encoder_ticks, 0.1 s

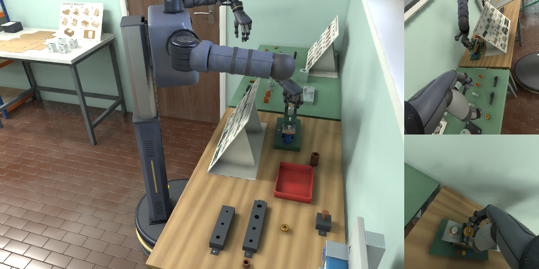R joints 85 22 -107 101 49 -91 123, 540 -94 933, 0 1 -100, 80 -60 0, 20, tips 14 27 124, 24 63 125, 6 62 125, -10 41 57, -22 41 52. L joints 103 90 -98 103 123 -75 -60, 417 399 1093, 0 0 -100, -33 94 0, 57, tips 15 -11 124, 24 -82 125, 6 -83 126, -10 -40 66, -21 -40 59. Torso joints 759. Base. Camera -6 -1329 1672, 9 82 -56, 99 -13 -4
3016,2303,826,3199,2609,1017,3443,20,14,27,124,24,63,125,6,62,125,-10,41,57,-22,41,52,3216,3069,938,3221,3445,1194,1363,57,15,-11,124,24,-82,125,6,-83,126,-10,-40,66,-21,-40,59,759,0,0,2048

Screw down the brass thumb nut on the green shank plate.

2973,2227,892,3069,2702,859,3629,5,17,44,120,23,56,123,6,56,122,-11,41,57,-22,42,51,3217,3067,938,3221,3446,1193,1365,56,15,-11,124,24,-82,125,6,-83,126,-10,-40,65,-21,-40,59,758,0,0,2048
